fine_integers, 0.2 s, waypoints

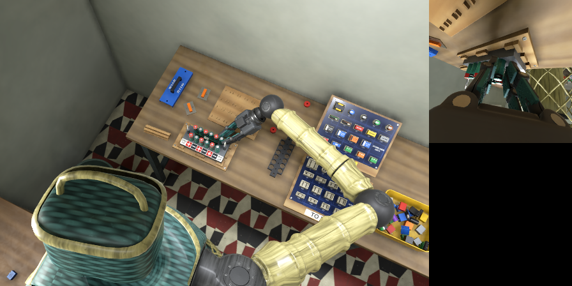R 594 -43 877, -45 54 -71, -77 -64 0, 22. Base. Camera 64 -168 2269, 33 11 -94, 34 -94 1
59424,-4302,87730,-23844,11272,9887,2224,0,0,0

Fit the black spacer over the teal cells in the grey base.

59764,-5242,88730,-23881,11341,9757,2226,7,0,5
